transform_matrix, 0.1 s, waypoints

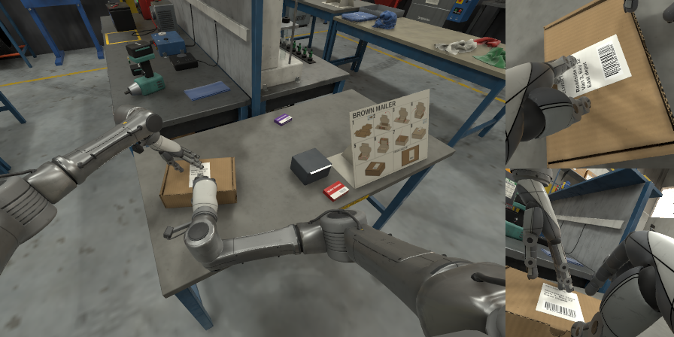R 613 96 126, 68 14 -72, 73 -18 66, 21, tips 14 25 134, 16 76 136, 7 47 80, -11 43 71. L 726 211 104, -8 28 -96, -27 92 29, 56, tips 26 -89 116, 37 -158 101, -3 -163 113, -25 -160 101. Base. Head -8 46. Camera 134 -10 701, 69 -10 -72, -14 -99 0
right matrix: 0.040 0.730 0.683 0.613 0.974 -0.180 0.136 0.096 0.222 0.660 -0.718 0.126; gripper: 0.021; thumb: 0.014 0.025 0.134; index: 0.016 0.076 0.136; middle: 0.007 0.047 0.080; ring: -0.011 0.043 0.071
left matrix: -0.960 -0.269 -0.083 0.726 -0.282 0.919 0.276 0.211 0.001 0.288 -0.958 0.104; gripper: 0.056; thumb: 0.026 -0.089 0.116; index: 0.037 -0.158 0.101; middle: -0.003 -0.163 0.113; ring: -0.025 -0.160 0.101
base: 0.000 0.000 0.000
head: -0.137 0.804

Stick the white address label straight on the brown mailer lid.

right matrix: 0.014 0.737 0.676 0.598 0.975 -0.160 0.155 0.084 0.222 0.657 -0.720 0.136; thumb: 0.015 0.025 0.134
left matrix: -0.950 -0.290 -0.114 0.716 -0.311 0.893 0.326 0.213 0.007 0.346 -0.938 0.114; gripper: 0.050; thumb: 0.027 -0.088 0.116; middle: -0.006 -0.151 0.123; ring: -0.025 -0.159 0.101
base: 0.000 0.001 0.000
head: -0.134 0.803
